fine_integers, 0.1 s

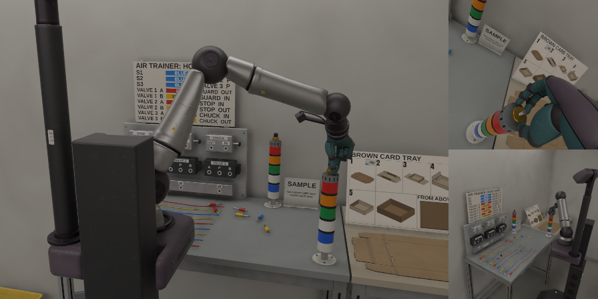R 371 -475 308, 1 1 -100, 97 -25 1, 20, tips 6 30 122, 25 69 126, 6 61 123, -10 43 56, -22 41 51. Base. Camera -801 -381 641, 95 20 -24, 21 -98 1
37150,-47465,30753,24838,19211,178,2014,558,2991,12194,2543,6912,12628,573,6097,12278,-1009,4264,5581,-2177,4140,5070,0,0,0

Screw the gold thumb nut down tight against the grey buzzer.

37383,-47235,30725,24861,19239,138,3498,1120,2086,12346,2546,7415,12583,575,7108,12381,-1009,4064,5831,-2177,3989,5370,-5,21,4
